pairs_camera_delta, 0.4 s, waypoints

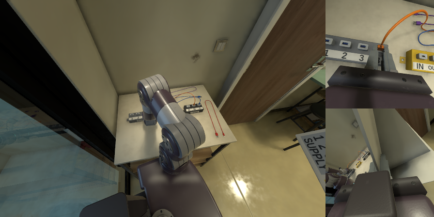R 585 359 227, 10 -63 77, 85 46 26, 7. L -95 26 833, -13 -15 98, 98 -14 11, 14. Base. Head 70 52. Camera 736, 0 -62 -79

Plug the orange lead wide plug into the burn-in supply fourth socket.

R: position x=-1 y=-3 z=+0 rotation rx=+0.7 ry=+0.3 rz=-0.2 grip=-7 | L: position x=+0 y=+0 z=+0 rotation rx=+0.1 ry=+0.4 rz=-0.3 grip=+10 | base forward=+0 left=+0 turn_left=+0.0 | head pan=-0.1 tilt=+0.0
